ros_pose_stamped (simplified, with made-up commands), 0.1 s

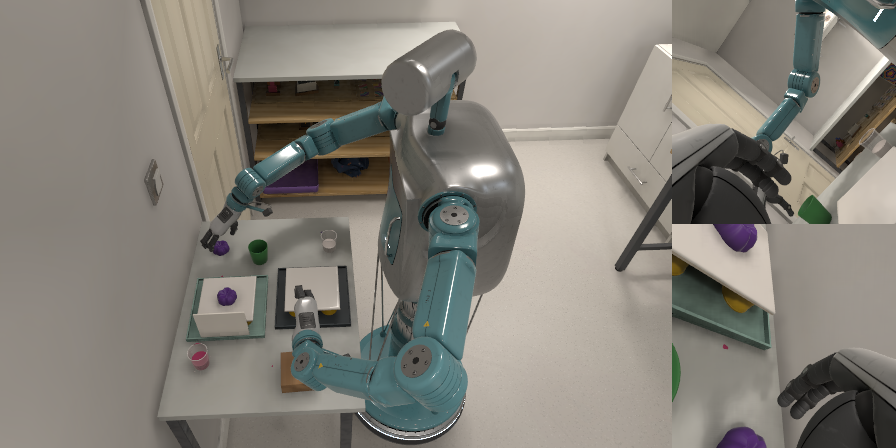R 620 -132 60, 24 -24 -94, 71 71 0, 71, tips 15 4 124, 21 90 126, 4 90 126. L 362 215 153, 17 -60 -78, -5 78 -62, 65, tips 15 -7 124, 21 -87 125, 4 -87 126. Base. Camera 311 892 1118, -3 -71 -70, -100 5 -1
right_pose: {position: {x: 0.6197, y: -0.1324, z: 0.0603}, orientation: {x: 0.376, y: 0.911, z: -0.065, w: 0.158}}
right_gripper: {position: 0.0709}
right_thumb: {thumb_x: 0.0149, thumb_y: 0.0040, thumb_z: 0.1244}
right_index: {index_x: 0.0213, index_y: 0.0898, index_z: 0.1255}
right_middle: {middle_x: 0.0037, middle_y: 0.0900, middle_z: 0.1257}
left_pose: {position: {x: 0.3619, y: 0.2146, z: 0.1528}, orientation: {x: -0.050, y: 0.942, z: -0.325, w: 0.074}}
left_gripper: {position: 0.0650}
left_thumb: {thumb_x: 0.0149, thumb_y: -0.0071, thumb_z: 0.1241}
left_index: {index_x: 0.0213, index_y: -0.0871, index_z: 0.1253}
left_middle: {middle_x: 0.0036, middle_y: -0.0871, middle_z: 0.1255}
base: {forward: 0.0000, left: 0.0000, turn_left: 0.000}

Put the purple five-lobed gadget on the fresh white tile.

right_pose: {position: {x: 0.6254, y: -0.1389, z: 0.0372}, orientation: {x: 0.376, y: 0.911, z: -0.065, w: 0.158}}
right_thumb: {thumb_x: 0.0150, thumb_y: 0.0041, thumb_z: 0.1244}
right_index: {index_x: 0.0213, index_y: 0.0900, index_z: 0.1255}
right_middle: {middle_x: 0.0038, middle_y: 0.0902, middle_z: 0.1257}
left_pose: {position: {x: 0.3944, y: 0.2242, z: 0.1447}, orientation: {x: -0.115, y: 0.935, z: -0.331, w: 0.058}}
left_gripper: {position: 0.0679}
left_thumb: {thumb_x: 0.0149, thumb_y: -0.0060, thumb_z: 0.1240}
left_index: {index_x: 0.0212, index_y: -0.0879, index_z: 0.1252}
left_middle: {middle_x: 0.0036, middle_y: -0.0879, middle_z: 0.1255}
base: {forward: 0.0000, left: 0.0001, turn_left: 0.000}
